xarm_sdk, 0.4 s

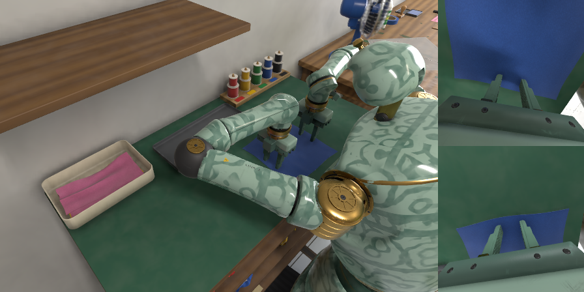R 407 -94 814, 0 0 -100, -100 -1 0, 37. L 412 94 814, 0 0 -100, -100 1 0, 38. Base. Camera 77 648 1480, 52 -50 -69, -69 -72 0
right.set_servo_cartesian([407.0, -94.1, 813.5, 179.9, -0.1, -89.7])
right.set_gripper_position(289)
left.set_servo_cartesian([412.0, 93.9, 813.6, -179.8, -0.2, -90.4])
left.set_gripper_position(293)
base.move(0.0, 0.0, 0.0)

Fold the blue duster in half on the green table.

right.set_servo_cartesian([407.5, -94.0, 811.0, 179.8, -0.1, -89.7])
right.set_gripper_position(252)
left.set_servo_cartesian([412.5, 94.0, 811.2, -179.9, -0.2, -90.3])
left.set_gripper_position(255)
base.move(0.0, -0.1, 0.0)
